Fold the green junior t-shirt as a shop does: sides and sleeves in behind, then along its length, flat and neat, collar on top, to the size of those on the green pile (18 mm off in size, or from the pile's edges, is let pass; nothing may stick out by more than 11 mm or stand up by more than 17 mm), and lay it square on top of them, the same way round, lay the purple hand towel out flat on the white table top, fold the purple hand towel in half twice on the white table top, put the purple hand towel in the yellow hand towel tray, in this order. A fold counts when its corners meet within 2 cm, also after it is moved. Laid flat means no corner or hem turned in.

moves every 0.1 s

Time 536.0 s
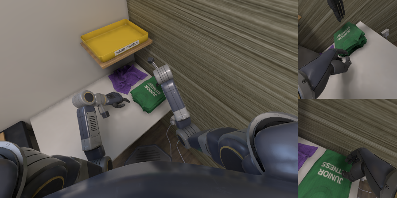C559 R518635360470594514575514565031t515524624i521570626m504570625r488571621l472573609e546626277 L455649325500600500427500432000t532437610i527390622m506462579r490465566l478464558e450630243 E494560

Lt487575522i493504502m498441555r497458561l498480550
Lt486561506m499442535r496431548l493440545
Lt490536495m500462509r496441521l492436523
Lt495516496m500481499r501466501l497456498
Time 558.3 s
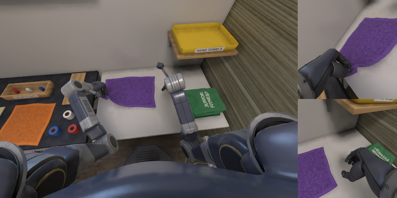C560 R526631349466592520574514566031t515524624i521570626m504570625r488571621l472573609e550629264 L426650349500600500467500406001t515464625i521448626m503446626r487453621l473451610e452626265 E494560

R498501498499492499500 L499500498
R497501498499491498500t500499500 L499501498500502500500
R497501498500491497500 L499501497
R497502498500490497500 L499501497500502500500
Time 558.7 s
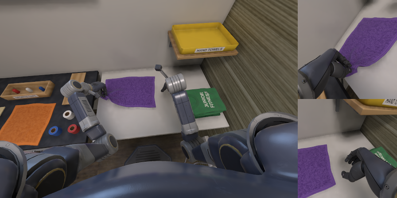C560 R525632348467593514565512575034t515522624i521571626m504572625r488572621l472574609e550629264 L425651348500600500465500406001t515464625i521448626m503446626r487453621l473451610e452626265 E494560

R496503498500490498500 L499502497501502500500
R495504498499489497500 L499502498501502500500
R495504497499488496500 L498502497500503500500
R495504497500487496500 L498503497500503500500
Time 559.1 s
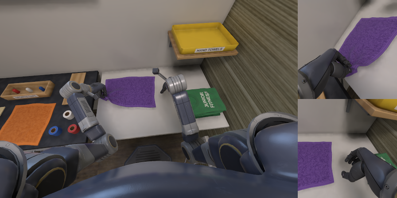C560 R523634347470595507551510586034t515522624i521571626m504572625r488572621l472574609e551629263 L425652348500600500461500408001t515464625i521448626m503446626r487453621l473451610e451626265 E494560

R494505497500486497500 L499503497500503500500
R494506497500485496500 L499503496500503500500
R494507497501485496500 L499503496500503500500
R493507498501485496500 L498504496500503500500
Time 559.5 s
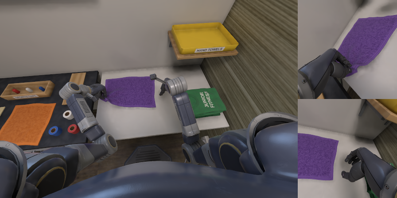C560 R520637346474597501531507595034t515522624i521571626m504572625r488572621l472574609e551629260 L424654346500600500457500410001t515464625i521448626m503446626r487453621l473451610e451626264 E494560

R492507498501484496500 L498504496500503500500
R492508497501483496500 L499504496500503500500
R492509497501483496500 L499504496500504500500
R492509497502484496500 L499504496500504500500
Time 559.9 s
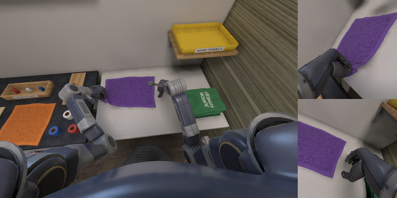C560 R516641345481598497505505600034t515522624i521571626m504572625r488572621l472574609e552629259 L423656345500600500452500412001t515464625i521448626m503446626r487453621l473451610e450626264 E494560

R492509497503484496500 L499504496500503500500
R492510497503483496500 L499504496501503500500
R492511497502483496500 L499504496501503500500
R492511497502484497500 L499504496500503500500
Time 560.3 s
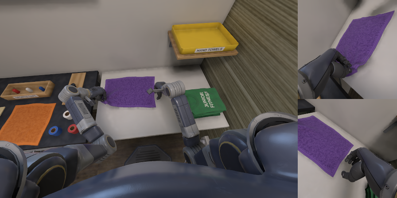C559 R513646344488599496480502598034t515522624i521571626m504572625r488572621l472574609e552630257 L423658344500600501448501415001t515464625i521448626m503446626r487453621l473451610e450626264 E494560

R492511497503484497500 L499505496500503500500
R493512497503485497500 L499505497501503499500
R493513497503485497500 L498505496501503499500
R493514497502486498500 L499505496500503500500
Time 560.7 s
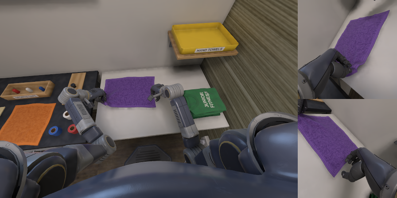C560 R510651344494600498457499590034t515522624i521571626m504572625r488572621l472574609e552630255 L422661343501600501444502417001t515463625i521448626m503447626r487453621l473451610e449626263 E494560

R494514497502487498500 L500505496500503500500
R496514498502487498500 L499505496500504500500
R496515499502488498500 L499506496500504500500
R496516499501489499500 L500507496500504500500
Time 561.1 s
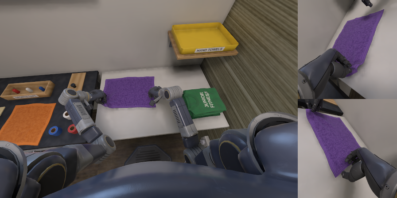C560 R507658343497600500441498581034t515522624i521571626m504572625r488572621l472574609e552630254 L422664341501600501439502420001t515463625i521448626m503447626r487453621l473451610e449626263 E494560

R497517498501490499500 L500507496500504500500
R498517498501491499500 L499507496500503500500
R498517498501492499500 L500507496500503500500
R498515499501493499500 L500507496500503500500
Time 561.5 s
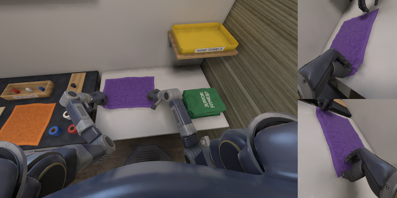C560 R506666343499600500431499572034t515522624i521571626m504572625r488572621l472574609e552630254 L421667340501600501435502424001t515463625i521448626m503447626r487453621l473451610e448627263 E494560

R499513499501495500500 L500505497501503500500
R500509499501497500500 L500503498
R500506499
R500506499
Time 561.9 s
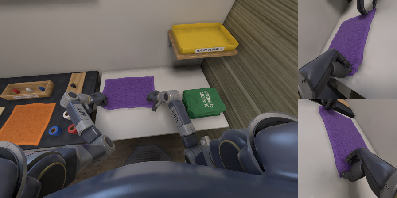C560 R506670343499600501428498569034t515522624i521571626m504572625r488572621l472574609e552630254 L421668339502600502434502425001t515463625i521448626m503447626r487453621l473451610e448627263 E494560

R500506499
R500505499
R501505499
hold
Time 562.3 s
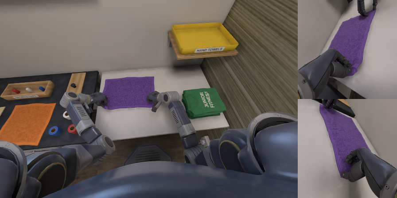C559 R506672343499600501428498569034t515522624i521571626m504572625r488572621l472574609e552630254 L421668339502600502434502425001t515463625i521448626m503447626r487453621l473451610e448627263 E494560

hold
hold
Ri500501500
hold
hold
L501499500
hold
Rt500499501
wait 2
R501503496t501497501i500503500m501502501r500502500l500502500 L501500496
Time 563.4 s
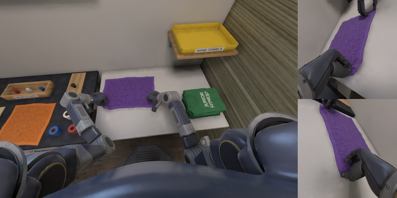C559 R506672343499600501428498569034t515522625i521571625m504572625r488572621l472574609e552630254 L422668340502600502434502425001t515463625i521448626m503447626r487453621l473451610e448627263 E494560

R502503493t501497500 L502500493
R503503490 L503500490
R504503488t501496500m500501500 L503500489
R504503487t501496500 L503499488
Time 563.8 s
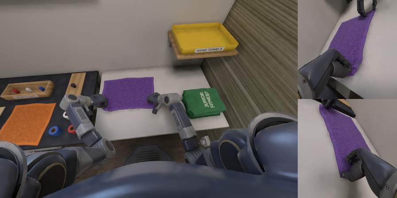C559 R507672340499600502428498569037t515522624i521574625m505574626r488574622l472576609e552630251 L423669336502600502434502425001t515463625i521448626m503447626r487453621l473451610e449628259 E494560

R505503487499499500500t501496500i501500499 L504500487
R505502487m499500500 L504500486
R505502486m499499500 L504500486
R505502484t500499500i500501500r500498500l500498500 L504500485
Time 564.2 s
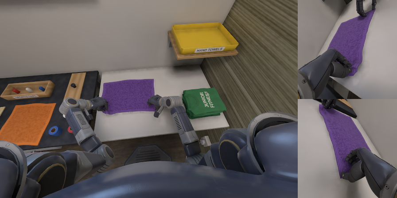C559 R509672335499600501427498568039t515520624i522574624m504574626r488574622l472576609e553629246 L424669330501600502434502425001t515463625i521448626m503447626r487453621l473451610e449629253 E494560

R505503484t500507499i499498500m500498499r500496500l500496500 L504500484
R505502484500499500500t501513498i499495500m500496499 L505500483
R505502483t502515497i499493499m501496499 L505500483
R505502483t501509498m500496499r500497500l500497500 L505501483499501500500
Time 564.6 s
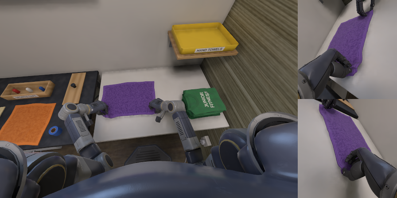C559 R510672328498600502426498568021t516534622i521569624m504570624r488570621l472572609e553628239 L426669323501600502434502425001t515463625i521448626m503447626r487453621l473451610e450630245 E494560

R505501484t500502500i500497500m500497500r500496500l500496500 L505500483
R505501484t499496502i500500501 L505500483
R505501484t499495502r500497500l500497500 L504500483
R505501484499499500500t500495502 L504500483
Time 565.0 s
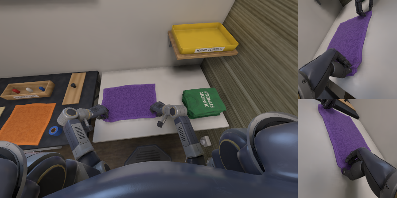C559 R512672322498600502426498568021t515532623i521569625m504568624r488565621l472567609e553626232 L428669315501600501433502425001t515463625i521448626m503447626r487453621l473451610e450629237 E494560

R505501484r500498500l500498500 L505501484
R505502485m500499501 L505501485
R505502486t500497501r500498500l501498500 L504500485
R505502486 L504500486
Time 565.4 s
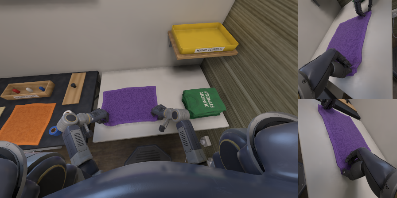C559 R514672317498600501426498567023t515530624i521568625m504568625r488563621l472565609e553625226 L430670309501600501433502425001t515463625i521448626m503447626r487453621l473451610e450628229 E494560

R505502487m500499500 L503500487
R504502488l500499500 L503500488
R504502489500499499500 L503500489
R503502489m500499500 L503500490
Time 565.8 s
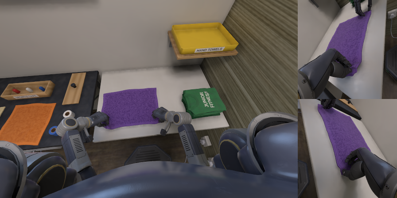C559 R515672312499600502425498567023t515530624i521568625m504567625r488563621l473564609e553622222 L431670304501600501434502425001t515463625i521448626m503447626r487453621l473451610e450627223 E494560

R503502491 L502500492
R502502494 L501500495
hold
hold
L500500499t506453473
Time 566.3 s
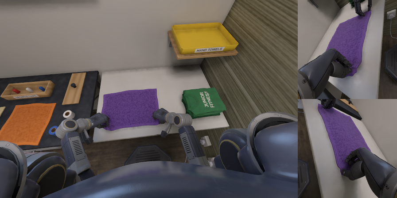C559 R516672311499600502425498566023t515530624i521568625m504567625r488563621l473564609e553621219 L431670303502600501433502425001t515463625i521448626m503447626r487453621l473451610e450626221 E494560

R501501498t500497500m500501500r500502500l500502500 L500500498t504465484i498518492m501508495r499494501l498495500
Rt500494500i500502500m500503500r500506500l500507500 L499500497t501493496i500497498m501493498r499482502l497482501
R501500499t500493500i500503500m500504500r500509500l500509500 L498499497t499514499i499483499m501487499r499478502l500480500
R501499499t500494501 L498500497t499517499i499481499m500483499r501486500l501484500
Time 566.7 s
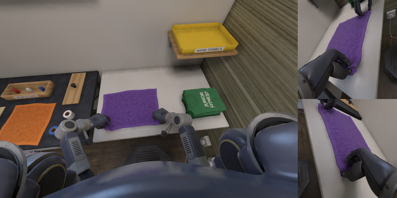C559 R516672311499600501425498566030t515525624i521570625m504570625r488570621l472572609e553621219 L430670302501600501433502425015t515467624i521438625m504437625r486434623l471434610e450626221 E494560

R501497499t500495501i501502501m500503501l500504500 L498500497t499519500i499482499m500485500r501491498l501492499
R500495499t501496501m501503501 L498500497t500508500i500493500m500493500r501495498l501494499
R500494499t501498500m500501500 L498500497t500501500i500499500
R500493499t500501500 L499500497i500502500m500501500r500498500
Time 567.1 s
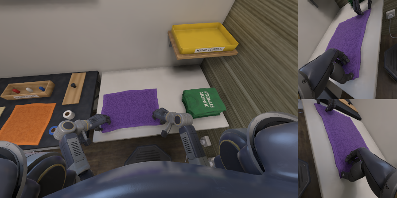C559 R516670310499600501425498566036t515521625i521572626m504572626r488572622l472574610e553621219 L429670301502600501433502425037t515479624i521427625m504427625r487428621l473426609e450626220 E494560

R500493499 L499500497
R500492499 L499500498
R500492499 L499499498
R500493499 L499495498
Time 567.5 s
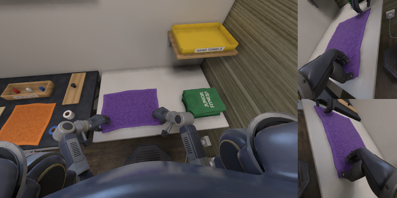C559 R516667310499600501425499566034t515522625i521572626m504572625r488572622l472574610e553621219 L429670300502600501433502425036t515479624i521428625m504427625r487428621l473426609e450626220 E494560

R501493500 L500491499
R501493500 L500489500
R500494499 L500487499
R500494499 L501488499
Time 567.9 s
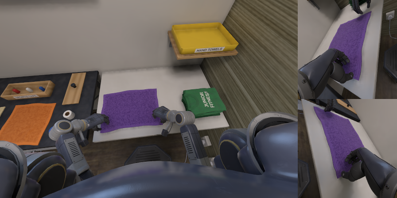C559 R516664310499600501425498566034t515522625i521572626m504572625r488572622l472574610e553622220 L429665300501600501433502425036t515479624i521428625m504427625r487428621l473426609e450626221 E494560

R500495499 L501490500
L500494500
hold
hold
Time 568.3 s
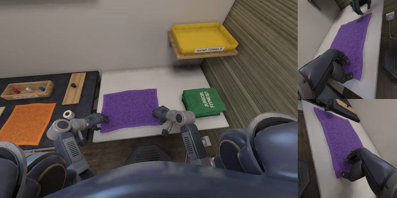C559 R516663310499600501425498566034t515522625i521572626m504572625r488572622l472574610e553622220 L429663300501600501433502425036t515479624i521428625m504427625r487428621l473426609e450627221 E494560

R496497499500498501500t500502500i500497500m500497500r500497500l500498500 L499497504501501500500t500497500i500503500m500504500r500503500l500503500
R492493498500497501500t500506499i499496499m500498500 L498494508501503500500t500495500i500502500m500501500
R488490498500496500500t500502500i500498500m500498500l500498500 L497492511500504500500t502481496i500509498m500505499
R486489499500495500500 L497491513500505500500t500497500i500501500m500501500
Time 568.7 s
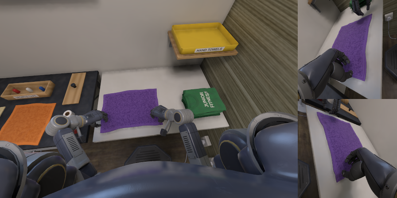C559 R512660310499600501422498562028t515526624i521569625m504570625r488569621l472572610e554622222 L428660304502600502430502429020t516468623i521433624m504431625r487430621l473429609e450628227 E494560

R485489498500494500500 L497490515500506500500t501486496i500508498m500506499
R483488497500494500500 L496490517500507501500t499509502i500497501m500499501
R481488497500494500500 L496491519500508501500
R480489497500493500500 L496492520500508500500
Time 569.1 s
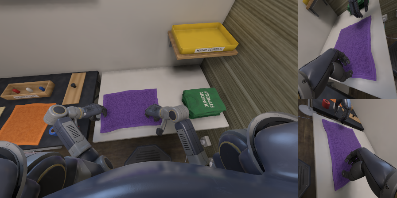C559 R504655309499600501416498555029t515525625i521569626m504569625r488569621l472572610e555625227 L426656312501600501422502437026t515473624i521432625m504431625r487431621l473429609e450630242 E494560

R478492496500492500500 L496495523500509500500m500499500
R476495496500492500500 L496498525500509500500e499495541
R474498495500492500500 L497499526500510500500
R472499495500491501500 L497499527500511500500
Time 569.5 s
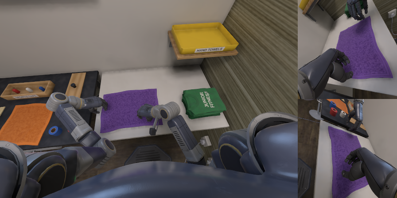C559 R492653307499600501410499544029t515525625i521569626m504569625r488569621l472572610e556627235 L424655323502600501414502449029t515475624i521431625m504431625r487431621l473429609e449628260 E494560

R470499495500490501500 L496499528500511500500
R469499495500490500500 L496499529500511501500
R468500494500490500500 L497499529500511501500
R468500493500490501500 L497499528501511500500
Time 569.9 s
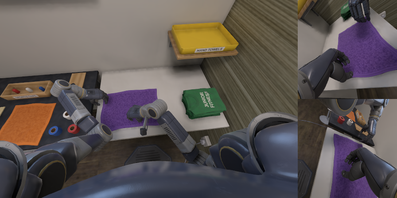C560 R478653305499600500404499529029t515525625i521569626m504569625r488569621l472572610e555629247 L422655336502600500406502465029t515475624i521431625m504431625r487431621l473429609e445622275 E494560

R467499493500490501500 L497499526501510500500
R467499494500490500500 L498499525501509500500
R467499494500491500500 L498501523500508500500
R467499493500491501500 L498504520500507500500
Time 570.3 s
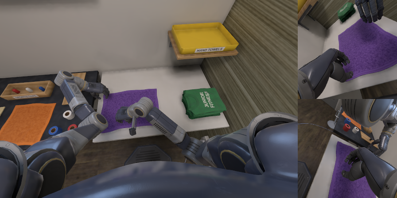C560 R463653302499600500401499515029t515525625i521569626m504569625r488569621l472572610e551629260 L421656347502600500402502478029t515475624i521431625m504431625r487431621l473429609e440615286 E494560

R469499494500491501500 L499508517501506501500
R470499494500492501500 L500510516501505501500
R471500494500493501500e487493527 L501511514500504500500
R473501494500494501500 L500511512500504500500
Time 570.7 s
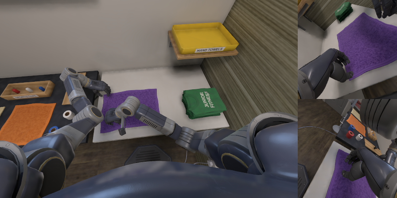C560 R450653300499600500400499503029t515525625i521569626m504569625r488569621l472572610e545627273 L421661354502600499401502485029t515475624i521431625m504431625r487431621l473429609e435610292 E494560

R475503495500495500500 L501510510501504500500
R476506495500495500500 L501508508
R478509495500495501500 L501504504501501500500
R480510496501496501500
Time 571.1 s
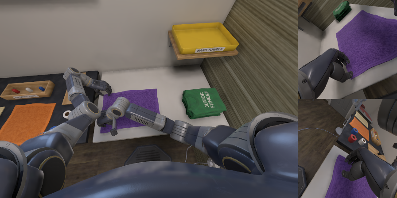C560 R439657298499600499400499495029t515525625i521569626m504569625r488569621l472572610e539623280 L421664358502600500401502489029t515475624i521431625m504431625r487431621l473429609e433606294 E494560

R482511496501497501500
R483511496500497501500
R485510496500497501500
R487509497
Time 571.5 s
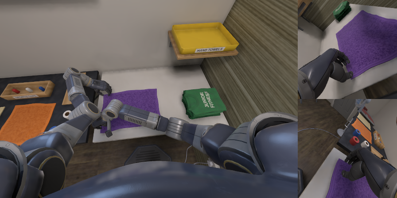C560 R432661297498600500400498491029t515525625i521569626m504569625r488569621l472572610e533621283 L421664358502600501401502489029t515475624i521431625m504431625r487431621l473429609e433606294 E494560

R490508497500499500500
R493505498500499500500
R497503499
hold
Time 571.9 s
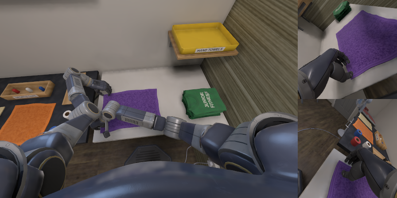C560 R429664297499600500401499490029t515525625i521569626m504569625r488569621l472572610e530619284 L421664358502600501401502489029t515475624i521431625m504431625r487431621l473429609e433606294 E494560

hold
hold
R501499499
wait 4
L501498499
L501497500
L500496501501500501500
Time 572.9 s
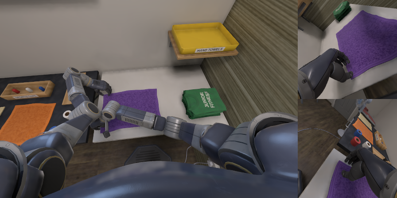C560 R429664297498600500401498490029t515525625i521569626m504569625r488569621l472572610e530619284 L421664358502600501401502489029t515475624i521431625m504431625r487431621l473429609e433606295 E494560

L499496503e495498500
L499495505502500501500e490498499
L498494506503500501500e488498497
L498494505503500501500e488499497
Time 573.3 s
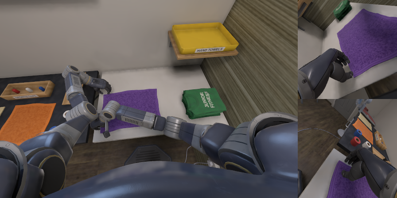C560 R429664297498600500401498490029t515525625i521569626m504569625r488569621l472572610e530619284 L420662360500600504401501489029t515475624i521431625m504431625r487431621l473429609e429606294 E494560

L498494505502501501500e486498496
L500494505502501501500e485498496
L500496503502500501500e484498495
L501497501e484497494
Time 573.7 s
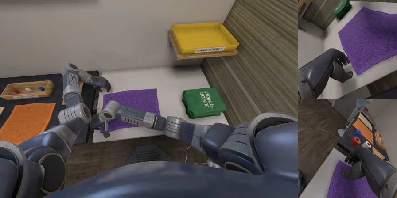C560 R429664297498600500401498490029t515525625i521569626m504569625r488569621l472572610e530619284 L419660363499600506401499490029t515475624i521431625m504431625r487431621l473429609e423606292 E494560

L502499498e483497495
L502501496499501499500e484496495
L502503495e485496496
L502504494498500499500e486496495
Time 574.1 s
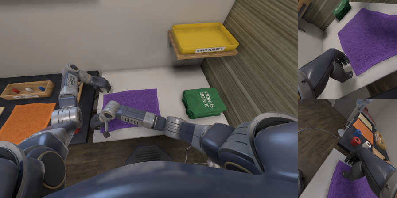C560 R429664297499600500401498490029t515525625i521569626m504569625r488569621l472572610e530619284 L419661362499600505400500491029t515475624i521431625m504431625r487431621l473429609e416605289 E494560

L503504492498499499500e487497495
L502504492498499499500e490497495
L502504492498499499500e491497497
L502504493498499499500e493497498
